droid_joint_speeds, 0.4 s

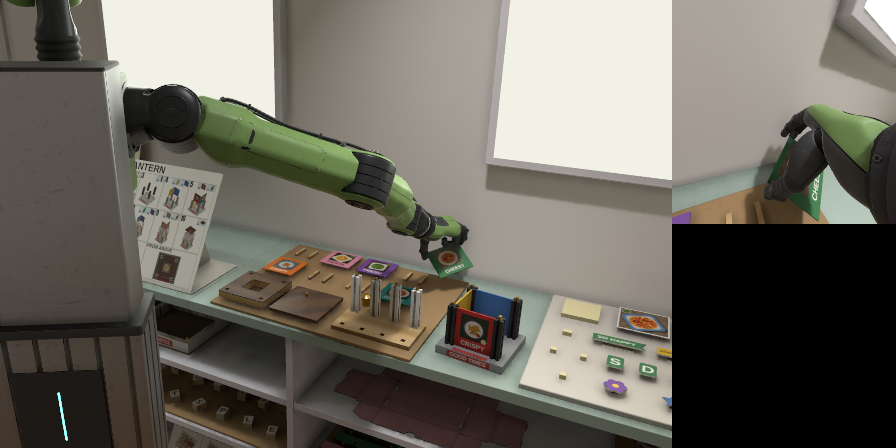R joints -26 72 70 -27 124, 389 -741 96, 45 -19 -87, 24 -91 33, 80, tips 15 0 124, 24 92 126, 6 97 125, -10 41 59. Torso joints 677. Base. Camera -986 -328 685, 93 -10 -35, -10 -99 1

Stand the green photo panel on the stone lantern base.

[-0.26, 0.18, -0.47, 1.22, 0.11, 0.32, 0.000, 0.000, 0.000, 0.000, 0.000, 0.000, 0.000, 0.000, 0.000, 0.000, 0.000, 0.000, 0.000, 0.000, 0.000, 0.000]
